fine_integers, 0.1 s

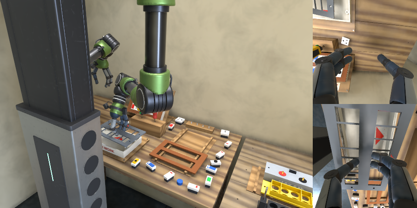R 209 25 104, 4 0 -100, 100 6 4, 25, tips 0 -21 145, 12 22 146, -12 19 146. L 374 269 251, 0 0 -100, 0 100 0, 60, tips 0 39 146, 12 -38 147, -12 -38 147. Base. Camera -527 -574 676, 80 44 -41, 49 -87 3
20865,2527,10369,21316,22681,516,2482,0,-2121,14490,1152,2240,14644,-1151,1902,14569,37407,26868,25072,43,-31407,-50,5953,0,3892,14570,1152,-3770,14682,-1151,-3771,14682,0,0,0

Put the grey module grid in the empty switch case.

20113,3605,7117,20432,23870,7,1013,0,-938,14096,1152,1130,14274,-1152,1195,14357,37412,26895,25054,42,-31401,-43,6013,0,3894,14608,1152,-3806,14685,-1152,-3807,14685,17,-1,-1
